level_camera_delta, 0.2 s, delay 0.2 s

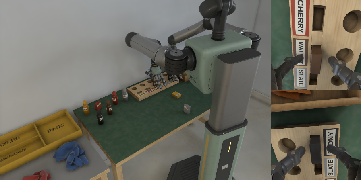R 228 1018 1669, -1 100 0, 57 0 -82, 41, tips 0 -30 145, 23 98 133, 0 29 147, -23 101 131. L 96 1018 1578, 0 100 0, -57 0 82, 48, tips 0 34 145, 23 -95 135, 0 -32 147, -23 -96 135. Base. Camera 1083, -3 57 82, 100 6 0

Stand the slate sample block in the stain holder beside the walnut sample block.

R500495500500500500501t500499500i500502498m500500500r500502498 L500494500500500500503t500501500i500494494m500499500r500494495 B500500500
